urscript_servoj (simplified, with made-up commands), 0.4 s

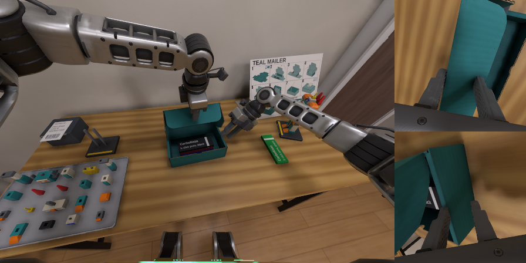R joints 58 37 -65 75 100 -76 14, 487 -126 832, -13 58 -80, 19 -78 -59, 32. L joints 106 13 -106 91 89 -77 1, 481 13 962, 27 6 -96, -94 -22 -27, 41. Torso joints 390. Base. Head 0 48. Camera 117 0 1262, 67 0 -74, 0 -100 0
right: servoj([1.0158, 0.6454, -1.1388, 1.3049, 1.7460, -1.3331, 0.2479])
right: rq_move(181)
left: servoj([1.8439, 0.2198, -1.8487, 1.5923, 1.5575, -1.3512, 0.0257])
left: rq_move(159)
set_torso([0.390])
set_base([0.000, 0.000, 0.0000])
set_head([0.0015, 0.8384])

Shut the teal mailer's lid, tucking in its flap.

right: servoj([1.0128, 0.6378, -1.1519, 1.2991, 1.7231, -1.3213, 0.2573])
right: rq_move(185)
left: servoj([1.8637, 0.1464, -1.9639, 1.8400, 1.2662, -1.3489, 0.4097])
left: rq_move(164)
set_base([0.000, 0.000, -0.0001])
